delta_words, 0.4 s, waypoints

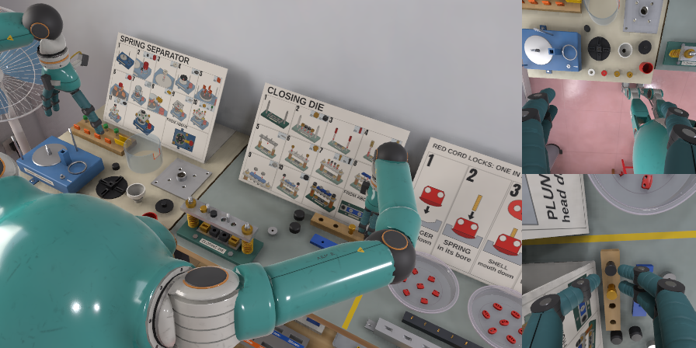R 306 916 754, 0 100 0, -49 0 -87, 22, tips 0 -20 145, 12 19 147, -12 19 147. L -416 666 852, 0 100 0, 87 0 -49, 126, tips 0 75 145, 12 -74 147, -12 -74 147. Base. Camera 1794, 2 70 71, 100 -3 0

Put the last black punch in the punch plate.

R right 1 down 27 tipaway 0t500501500i500500500m500500500 L right 0 B500500500
